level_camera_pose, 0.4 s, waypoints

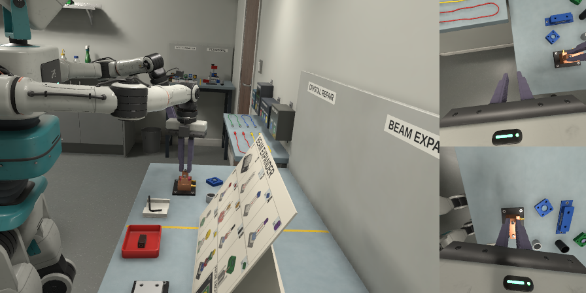R -90 430 1054, 0 100 0, 99 0 -13, 16. L -152 346 1274, 34 94 2, 7 0 -100, 24. Base. Camera 497, 2 31 95, 100 -6 0
R477607514500600500599500487016 L462586569534594502507500400024 B500500500

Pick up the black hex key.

R477607513500600500568500573016 L462587569534594502506500400024
